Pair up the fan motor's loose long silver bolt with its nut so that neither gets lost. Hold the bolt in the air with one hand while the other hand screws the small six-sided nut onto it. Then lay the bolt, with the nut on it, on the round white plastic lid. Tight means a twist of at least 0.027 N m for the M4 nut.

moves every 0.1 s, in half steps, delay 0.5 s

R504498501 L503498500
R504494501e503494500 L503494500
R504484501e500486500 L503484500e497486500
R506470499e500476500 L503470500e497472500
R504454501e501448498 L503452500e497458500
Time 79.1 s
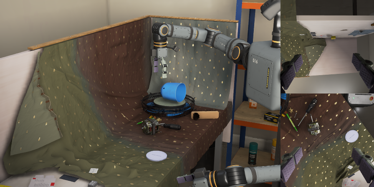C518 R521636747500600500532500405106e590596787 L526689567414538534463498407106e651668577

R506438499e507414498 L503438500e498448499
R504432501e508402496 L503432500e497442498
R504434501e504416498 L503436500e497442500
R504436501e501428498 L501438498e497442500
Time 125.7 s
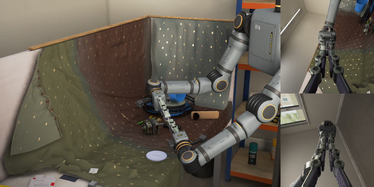C518 R525652647524525406511595528007e590637722 L528656633475476594513595528006e609626601

R503498500536536365500 L504496501464464638500
R503498500536538365500 L504498501463466637500
R502498501536538365500 L504498501464466638500
R502498501536538362500 L504496501463464637500
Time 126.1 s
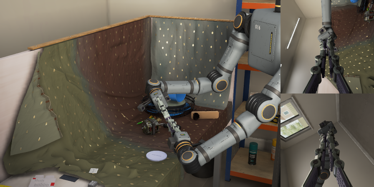C518 R525652647524525406554577534007e590637722 L528656633475476594467593515006e609626601

R500498500536536362500 L504496501464464638500
R501498498536536362500 L504496501463464637500
R501498498536536365500 L504496501464466638500
R501498498536538365500 L504496501463464637500
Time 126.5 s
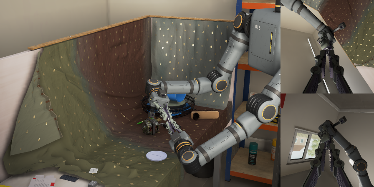C518 R525652647524526406596509527007e590637722 L528656633475475594411543487006e608626601

R503498500534538364500 L504496501464464638500
R503498500536538362500 L506496502463464637500
R503498500536538362500 L506496502463464637500
R502498501534536364500 L506496502463464637500
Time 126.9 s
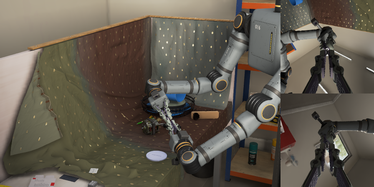C518 R525652647525526407576435503007e589637722 L528656633475475594412466467006e608626601

R500498500536536365500 L504496501464464638500
R500498500536536365500 L504496501464466638500
R501498498537536363500 L504496501463466637500
R501498498536538362500 L504496501463464637500
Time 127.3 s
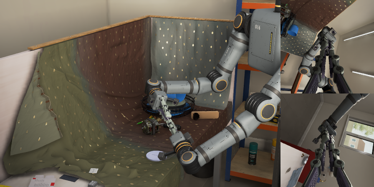C518 R525652647525525406508403476007e590637722 L528656633475475594469410468006e608626601

R503498500536538362500 L506496499463464637500
R503498500536538365500 L507496501464464638500
R503498500536536365500 L504496501464464638500
R502500501536536365500 L504496501464464638500
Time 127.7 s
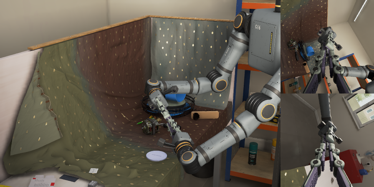C518 R525652647525525407435433465007e589636722 L528656633475475594547412489006e607625600

R500498500536538362500 L504496501464464638500
R502498501536538362500 L504496501463464637500
R503498500534536371510 L504496501465466631500
R503498500525526408506 L504496501475474595500
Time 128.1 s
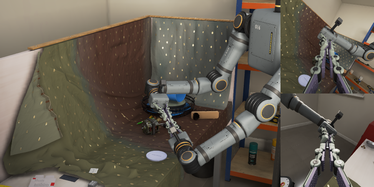C518 R525652646525524406403506476007e589637722 L528656633476476594594470517006e608625601

R503498500514514447500
hold
hold
hold
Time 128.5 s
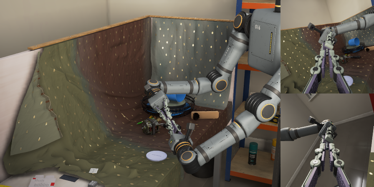C518 R525652646524524406434575502007e590637722 L528656633476476594581548533006e608626601

hold
hold
hold
R503498500489490542500 L504498501511512458500
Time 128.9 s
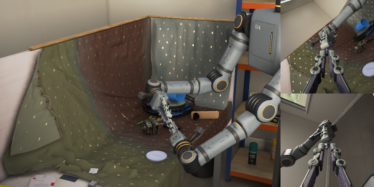C518 R525652646524524406462591514013e590637722 L528656633475476594559573535006e608626601

R503498500477478587500 L504498501522522415500
R503498500470468622500 L504496501532532380500
R502498501465464633500 L504496501535534369500
R502498501466464636500 L506496499536536365500
R502498501464464638500 L504496501536536365500
R503498500464464638500 L503496500536536365500
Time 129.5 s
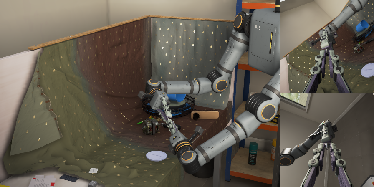C518 R525652646524524406445583508013e590637722 L528656633475476594572560535006e608626601

R503498500466464636500 L504496501536536365500
R503498500466464636500 L504496501537536363500
R503498500466462636500 L504496501537536363500
R503498500464462638500 L504496501537536363500
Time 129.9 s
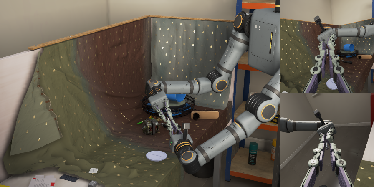C518 R525652647524524406404522481013e590637722 L528656633475476594597487522006e608626601

R503498500464462638500 L504496501536536365500
R503498500463464637500 L504496501536536365500
R502498501464464635500 L504496501537536363500
R502498501464464635500 L504496501536536362500
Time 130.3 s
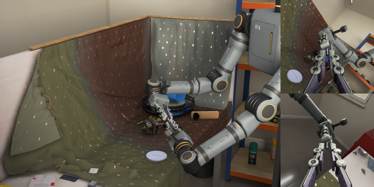C518 R525652646524525406423446466013e590637722 L528656633475475594561421495006e608625601

R502498501466464636500 L504496501536536362500
R503498500464464638500 L504496501537536363500
R503498500464464638500 L503498500537536363500
R503498500464464638500 L503498500537536363500
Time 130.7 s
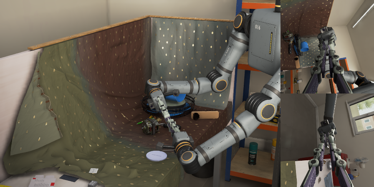C518 R525652646525525406491404472013e589637722 L528656633475475594487405471006e608626601

R503498500464464638500 L503496500536536365500
R503498500464464638500 L504496501536536365500
R503498500466464636500 L504496501536536365500
R503496500466464636500 L504496501536536362500
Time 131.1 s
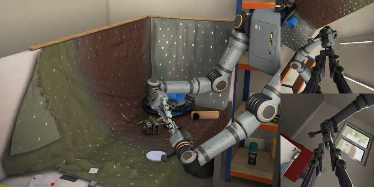C518 R525653646524525406565424496013e589637722 L528656633475475594420450466006e608626601

R502496501466464636500 L504496501536536362500
R502498501464464638500 L504496501536536362500
R502498501464464638500 L504498501537536363500
R503498500464464638500 L504496501537536363500
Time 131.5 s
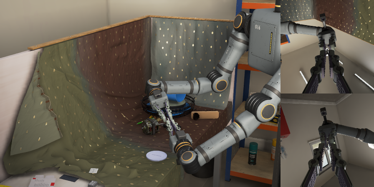C518 R525653646524525406597492523013e590637722 L528656633475475594405527482006e608626601

R503498500466466629487 L504496501534534371500
R503498500475474595500 L504496501524524406500
hold
L503496500505504481500
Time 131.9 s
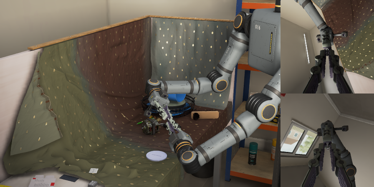C518 R525652646524525406567565534013e590637722 L528656633475476594451587510006e608626601

hold
hold
hold
hold
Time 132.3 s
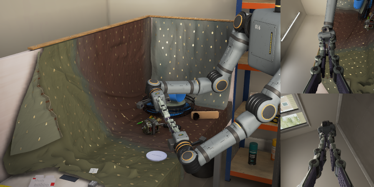C518 R525652646524525406513595528007e590637722 L528656633475476594509596527006e609626601

hold
R504498501511510458500 L504496501489490542500
R503498500522522415500 L504498501477478587500
R503498500532532380500 L504498501468468620500
R503498500534536368500 L503498500465464633500
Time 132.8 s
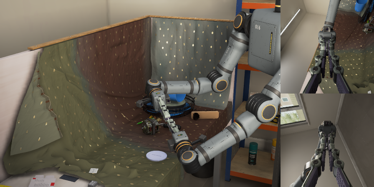C518 R525652646524525406511595528006e590637722 L528656633475476594512595528006e609626601

R503496500536536365500 L504496501464464635500
R503496500534536364500 L506496499463464637500
R502496501534536364500 L504496501463464637500
R502498501534536364500 L504498501463464637500
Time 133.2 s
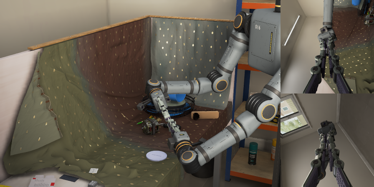C518 R525653646524525406546582533006e590637722 L528656633475476594475595518006e608626601

R502498501534536364500 L504498501466466636500
R502498501536536362500 L506498499463466637500
R501496498537538363500 L506498499463466637500
R501496498537538363500 L506496499463464637500
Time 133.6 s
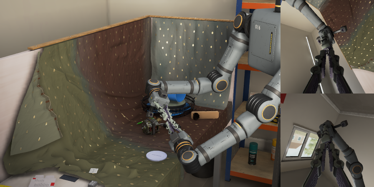C518 R525652646524525406594519529006e590637722 L528656633475476594415551490006e609627601

R501496498536538365500 L506496499464464638500
R502498501534538364500 L507496501463464637500
R502498501534538364500 L504496501463466637500
R500498500534536364500 L504496501463466637500
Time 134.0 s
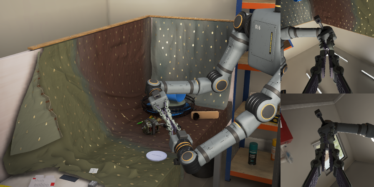C518 R525653646525525406582443506006e590637722 L528656633475475594408475469006e608626601

R500498500536536365500 L504496501463466637500
R500498500536536365500 L506496499464464638500
R502498501537538363500 L507496501464464638500
R502498501537538363500 L507496501464464638500
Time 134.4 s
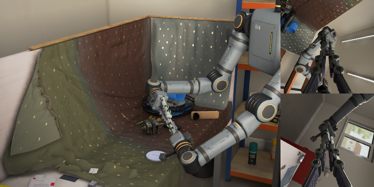C518 R525652646525525406518404479006e590637722 L528656633475475594461414467006e608626601

R502500501536538362500 L507496501463464637500
R502500501534538364500 L506496499463464637500
R500500500536538365500 L504496501463464637500
R502500501537538363500 L504496501463464637500
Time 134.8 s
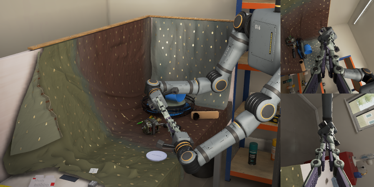C518 R525652646525525407443426465006e589637721 L528656633475475594538409486006e607625601

R502498501537536363500 L504496501464464638500
R502498501537538363500 L506496499464466638500
R502498501536536365500 L504496498464466638500
R502500501534536371510 L504496498465466631500
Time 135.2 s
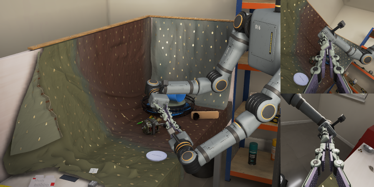C518 R525652646525524406404496473006e589637722 L528656633475476594591461514006e608626601

R502500501525526405507 L504496498474474594500
L506496499486484553500
hold
hold
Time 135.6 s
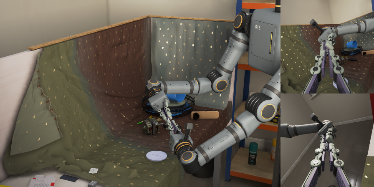C518 R525652646524525406427568499006e590637722 L528656633476475594586539532006e607625601

hold
R503498500500500500500
hold
hold
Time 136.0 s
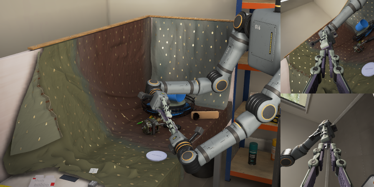C518 R525653646524524406461591514013e590637722 L529656633475476594559573535006e609626601

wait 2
R503498500489488542500 L504496501511512458500
R503498500478478585500 L503496500522524415500
R503498500468468620500 L503496500532532380500
R503498500465464633500 L503496500535536369500
R502498501464464635500 L504496501536536365500
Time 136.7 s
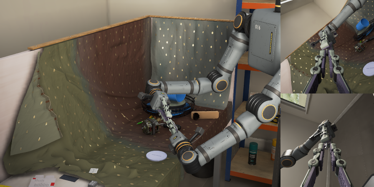C518 R525653646524525406462591514013e590637722 L529656633475476594558573535006e609626601

R502496501464464638500 L504496501536536365500
R502496501464464638500 L504496501534536364500
R503496500464464638500 L504496501534536364500
R503498500466464636500 L504496501536536362500
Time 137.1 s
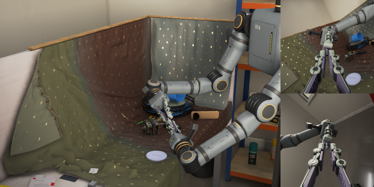C518 R525653646524524406419558494013e590637722 L528656633475476594591526531006e608626601

R503498500466464636500 L504498501537536363500
R503498500466464636500 L504498501537536363500
R503498500464462638500 L504496501537536363500
R503498500464462638500 L504496501536536365500
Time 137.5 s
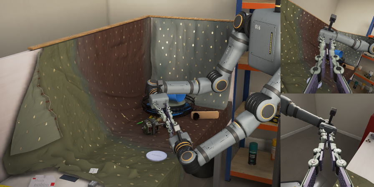C518 R525652646524525406406483471013e590637722 L528656633476476594586450509006e608625601

R503498500464462638500 L504496501534536364500
R503498500466464636500 L504496501536536365500
R503498500466464636500 L504496501536536362500
R503498500464464635500 L504496501537536363500
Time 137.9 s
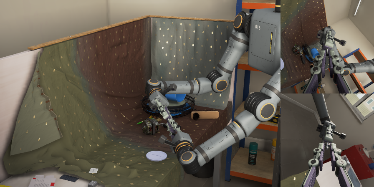C518 R525652646524525406453419466013e590637722 L528656633476475594526405481006e607625600

R503498500464464638500 L504496501536536362500
R503498500464464638500 L504496501537536363500
R502498501464464638500 L504496501534536364500
R502498501466464636500 L504496501536534365500
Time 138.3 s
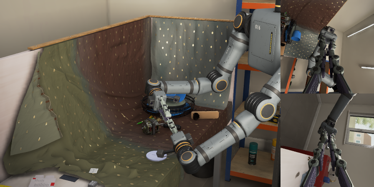C518 R525652646524526406530406482013e590637722 L528656633476475594449421466006e607625600

R502498501466464636500 L504496501534536364500
R503498500466464636500 L504496501537534363500
R503498500464464638500 L503496500537536363500
R503498500464462638500 L503496500537536363500
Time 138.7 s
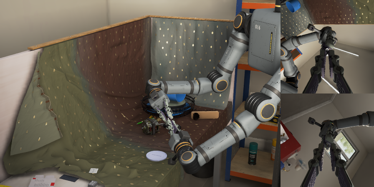C518 R525652646524525406588454510013e590637722 L528656633476475594405488472006e607625601

R503498500464462638500 L503496500536536362500
R503498500464464638500 L504496501534536364500
R503498500466466629487 L504498501534534371500
R503496500475476595500 L504496501525524408500
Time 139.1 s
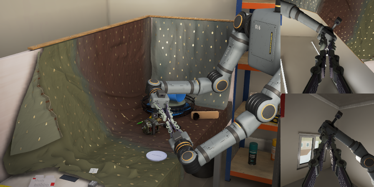C518 R525653646524525406590531531013e590637722 L528656633475475594422562495006e608626601

R503496500486486553500 L504496501514514447500
R502498501
hold
hold
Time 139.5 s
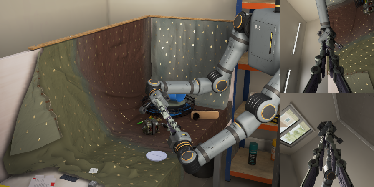C518 R525653646524525406534588532013e590637722 L528656633475476594488597522006e608626601

hold
hold
hold
R503498500511512458500 L504496501489488542500
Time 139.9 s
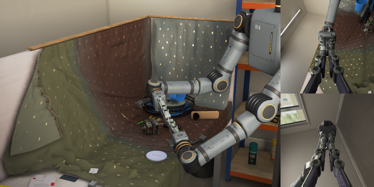C518 R525652646524524406511595528007e590637722 L528656633475476594512595528006e608626601

R503498500522522415500 L504496501478478585500
R503498500532532380500 L504496501468468620500
R503498500536534368500 L504498501465466633500
R503498500536536365500 L504498501466464636500
R503498500536536365500 L504496501466464636500
R503498500534536364500 L503496500464464635500
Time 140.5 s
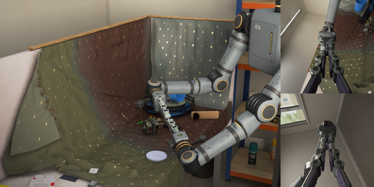C518 R525652646524524406522593530007e590637722 L528656633475476594501597525006e609626601

R503498500534536364500 L504496501463464637500
R503498500536536362500 L504496501463464637500
R503498500537536363500 L504496501463464637500
R503498500537536363500 L504496501463464637500
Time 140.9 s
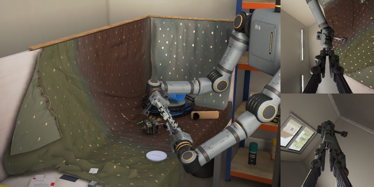C518 R525653646524525406582546533007e590637722 L528656633475475594433574502006e608626601

R503498500537536363500 L504496501464466638500
R503498500534536364500 L504496501464466638500
R500498500534538364500 L504496501464466638500
R500498500534538364500 L504496501463464637500
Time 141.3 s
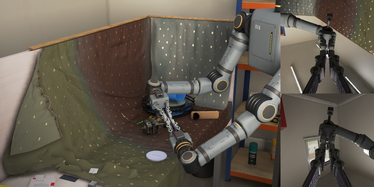C518 R525653646524525406594469516007e590637722 L528656633475475594403505475006e608626601

R502498501537536363500 L504496501463464637500
R503498500537536363500 L504496501464464638500
R503498500537536363500 L504496501464464638500
R501498498534538364500 L504496501464464638500
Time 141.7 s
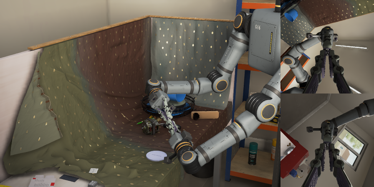C518 R525652646525525406546412488007e590637721 L528656633476475594435432465006e607625600

R503498500534536364500 L504496501464464635500
R503498500534536364500 L504496501464464635500
R503498500536536362500 L504496501463464637500
R503498500537536363500 L504496501464464638500
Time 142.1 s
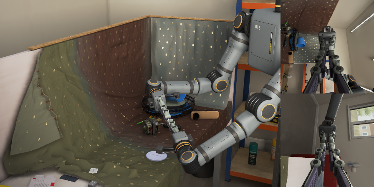C518 R525652646525525407468411467007e590637721 L528656633476475594509403477006e607625601

R503498500537538363500 L504498501464464638500
R503498500537538363500 L504498501464464638500
R503498500534538364500 L504496501463464637500
R502498501534536364500 L504496501463464637500
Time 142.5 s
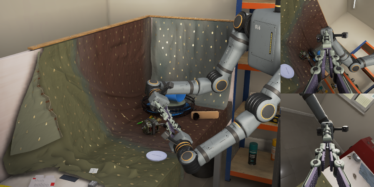C518 R525652646525524406411467468007e589637721 L528656633476475594577436503006e608626601

R503498500534534371510 L504496501466466629500
R500498500525526405506 L504496501476476594500
L503496500486486553500
hold
